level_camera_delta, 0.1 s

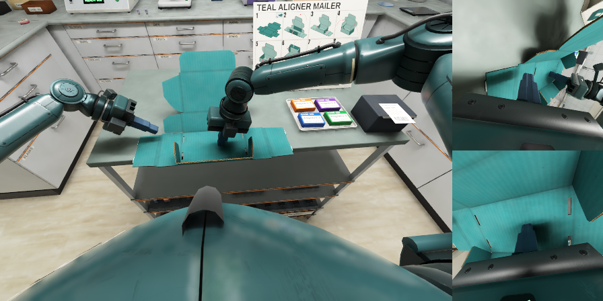R -15 425 370, -23 97 6, 97 23 11, 0. L -223 397 395, 74 66 12, 67 -74 0, 0. Base. Head -5 52. Camera 1321, 0 79 62, 100 0 0

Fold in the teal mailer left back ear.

R502514500499500499500 L491514548503501488501 B500500500 E500500
